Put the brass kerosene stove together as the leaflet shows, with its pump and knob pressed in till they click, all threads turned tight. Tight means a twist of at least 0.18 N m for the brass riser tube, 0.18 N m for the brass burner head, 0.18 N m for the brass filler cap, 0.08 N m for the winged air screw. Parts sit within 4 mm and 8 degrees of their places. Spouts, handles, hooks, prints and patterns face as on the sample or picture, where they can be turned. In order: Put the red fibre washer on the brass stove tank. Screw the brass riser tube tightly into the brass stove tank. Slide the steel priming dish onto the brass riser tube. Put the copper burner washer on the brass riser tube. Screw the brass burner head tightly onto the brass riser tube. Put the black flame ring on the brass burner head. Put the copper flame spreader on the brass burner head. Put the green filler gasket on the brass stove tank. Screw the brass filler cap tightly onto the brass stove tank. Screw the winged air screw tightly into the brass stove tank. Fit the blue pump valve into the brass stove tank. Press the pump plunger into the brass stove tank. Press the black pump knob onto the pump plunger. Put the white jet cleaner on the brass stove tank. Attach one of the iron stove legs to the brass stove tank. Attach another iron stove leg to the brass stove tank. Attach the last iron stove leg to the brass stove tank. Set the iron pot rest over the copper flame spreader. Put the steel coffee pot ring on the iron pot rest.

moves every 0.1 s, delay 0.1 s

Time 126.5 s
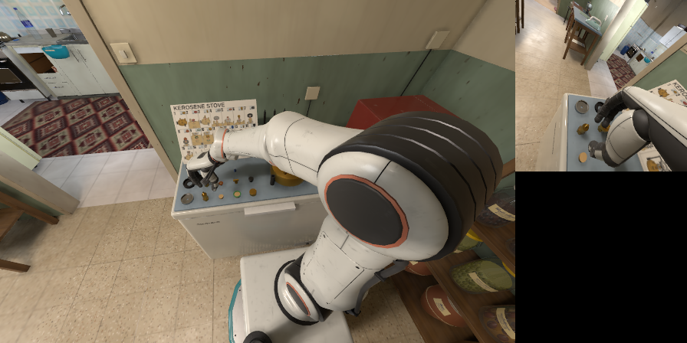C549 R447649356502600501409501542043t522534677i534598678m509598678r486557594l470555584e530531274 E492550

R488511495500496502500t500501500i500501500m500501500r499500500l501500500
R494510497500498502500i500501500
R498508498500499501500r500500502l500500502
R499506499l500500501
R500504500
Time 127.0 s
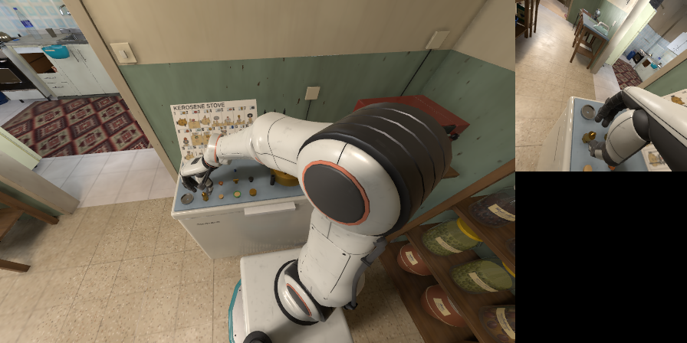C549 R443655355501600500408501538042t522535676i533598678m509598678r486557594l470556585e527532278 E492550

hold
R502500500
hold
hold
hold
R502506500t500505500i500496500m500495500
